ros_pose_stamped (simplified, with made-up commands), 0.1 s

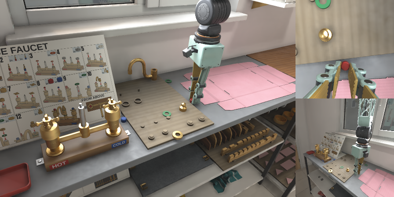R 664 60 810, 0 0 -100, 97 -26 0, 19. Camera 109 617 1303, 71 -42 -56, -48 -87 5
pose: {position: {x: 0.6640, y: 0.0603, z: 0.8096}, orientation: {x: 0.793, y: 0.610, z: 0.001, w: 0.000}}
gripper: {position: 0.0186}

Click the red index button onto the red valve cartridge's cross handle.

pose: {position: {x: 0.6631, y: 0.0704, z: 0.8346}, orientation: {x: 0.793, y: 0.610, z: 0.002, w: 0.000}}
gripper: {position: 0.0113}
